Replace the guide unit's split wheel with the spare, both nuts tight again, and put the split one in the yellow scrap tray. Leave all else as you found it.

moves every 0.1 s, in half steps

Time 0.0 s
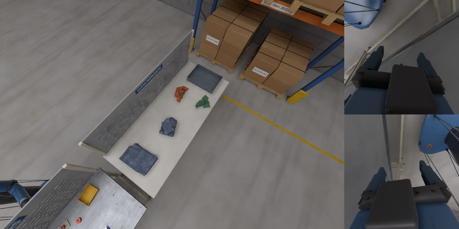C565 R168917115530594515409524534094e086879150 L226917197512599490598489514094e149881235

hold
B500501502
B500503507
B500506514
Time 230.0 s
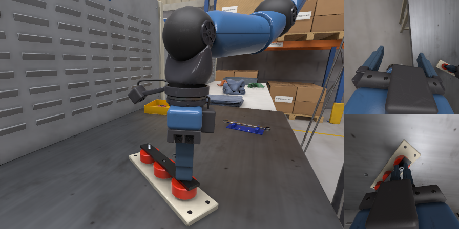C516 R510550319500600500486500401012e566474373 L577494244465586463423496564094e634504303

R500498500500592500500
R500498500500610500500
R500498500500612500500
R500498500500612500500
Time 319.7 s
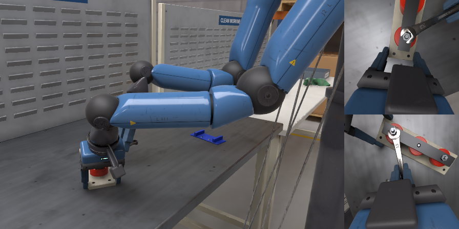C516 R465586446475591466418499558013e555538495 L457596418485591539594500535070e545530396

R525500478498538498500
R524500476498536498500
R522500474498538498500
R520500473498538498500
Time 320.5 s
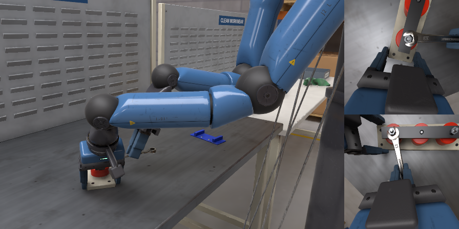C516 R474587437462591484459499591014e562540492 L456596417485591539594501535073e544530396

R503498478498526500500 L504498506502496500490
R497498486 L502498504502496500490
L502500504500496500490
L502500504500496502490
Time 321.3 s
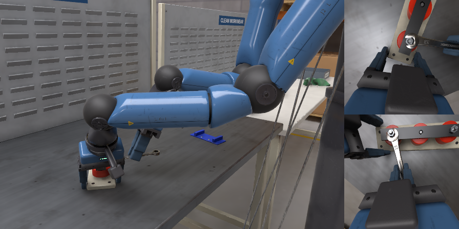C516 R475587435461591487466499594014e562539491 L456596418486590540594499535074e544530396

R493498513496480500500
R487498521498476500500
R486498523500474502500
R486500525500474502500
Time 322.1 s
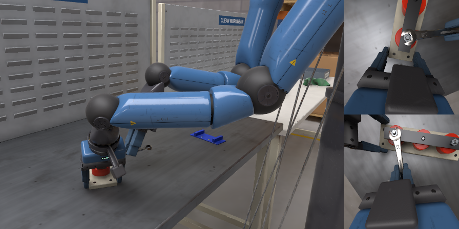C516 R471586441466591474440500580012e561540494 L457596418486591540594500535070e545530396

R508498495502512500500
R506500498500508500500
R504500502 L496500498
R506500506
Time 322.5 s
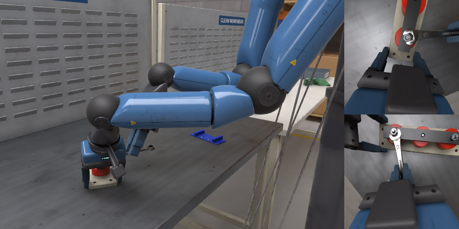C516 R473586441465591477444500583012e562540494 L457596418485591540594500534070e545530396

R509500509
R504498506500500500500 L496500498500494500500
hold
R500500500
hold
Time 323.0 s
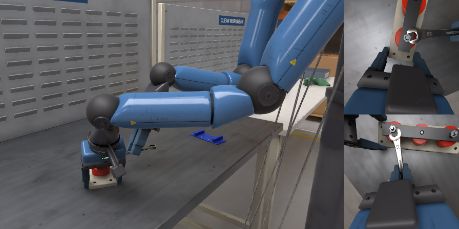C516 R474586442465591477444500583012e563540495 L457596418486591540594500535070e545530396

hold
hold
R498500498
hold
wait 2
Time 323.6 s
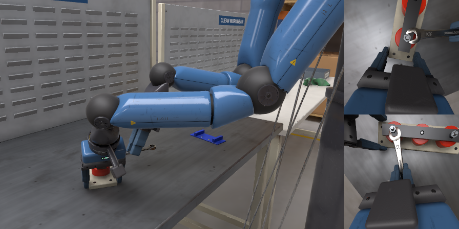C516 R474586442465591477444500583012e563540495 L457596418486591540594500535070e545530396

R509498507
R517498517
R525496520
R532488524500502500500
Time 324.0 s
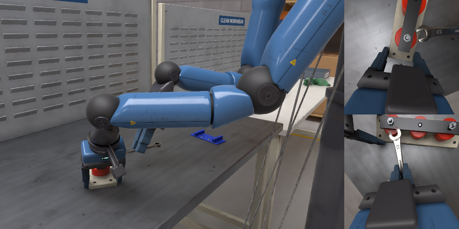C516 R478585445465591477444500583012e567541497 L457596418485591540594500535070e545530396

R548484533500514500500
R565480544500528500500
R574476551500536500500
R578476555500542500500
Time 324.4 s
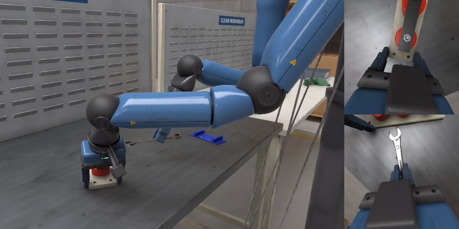C516 R493580455460591485464500593012e581542505 L457596418485591540594500535070e545530396

R576480559500548500500
R574484563500550500500
R573490567502552498500
R569496571502554498500
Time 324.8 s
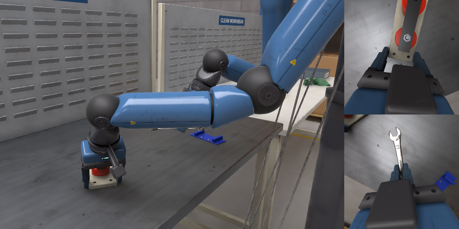C516 R510577470458591501503500600012e595540516 L457596418485591540594500535070e545530396

R567500574500554500500
R567500576500554500500
R565500576502554500500
R565502574502550500500
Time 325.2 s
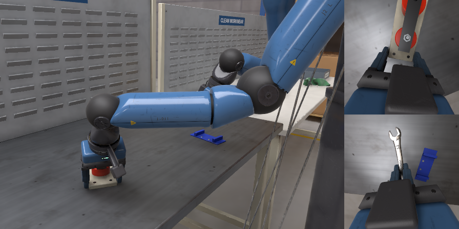C516 R525577487462591518543500590012e606535527 L457596418485591540594500535070e545530396

R563510572500548500500
R559520568500544500500
R546540553500538500500
R530558534500530500500
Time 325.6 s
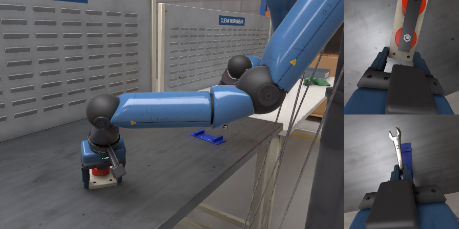C516 R536584501469591529569500572012e615529534 L457596418485591540594500535070e545530396

R513556515502518498500
R504544504
R500530498500502500500
R500520498
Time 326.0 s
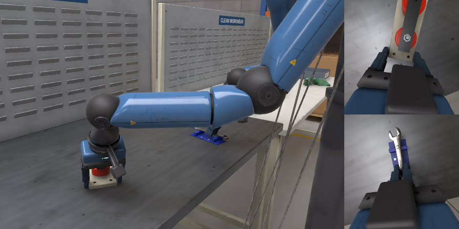C516 R537593502471591531573500568012e615529534 L457596418486591540594500535070e545530396

R500510498
hold
hold
R498500500500500500524 L496500498500494500519
hold
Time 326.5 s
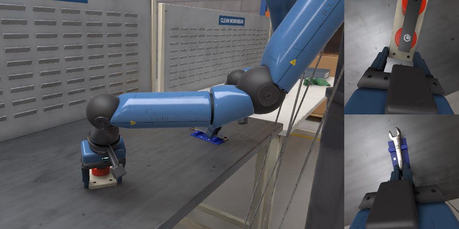C516 R537594502471591531573500568012e615529534 L457596418486591540594500535070e545530396

hold
hold
hold
hold
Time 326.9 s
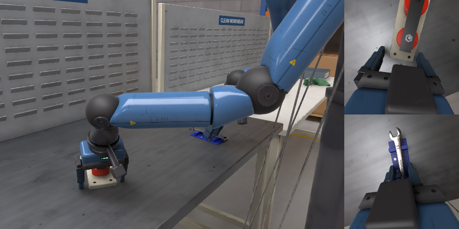C516 R537594502471591531573500568036e615529534 L457596418485591539593500537089e545530396

R502496500 L502498500
R502480500 L502486500
R500462500 L500472500
R489440493496502498500 L500456498500498500500
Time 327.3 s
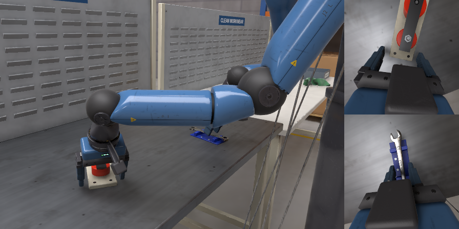C516 R537590502471591531573500568036e615529534 L457593418484591539593500537089e545530396

R477424486490504497540 L502446496498494500500
R454428471484504503540 L505440490498488498500
R431442457481506509540 L509436483498480496500
R418458447477506512540 L512436473496472496500
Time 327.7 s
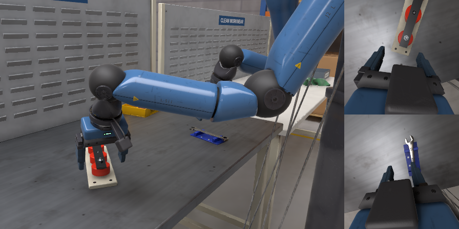C516 R528575495470593521575509565056e612533524 L458579416482591536589500546089e548532396

R412468444473506510534 L516438463494466496500
R412474444472506506500 L521442454494460498500
R412474444472508504500 L525448448494454498500
R414474444470508500500 L526452444496452500500
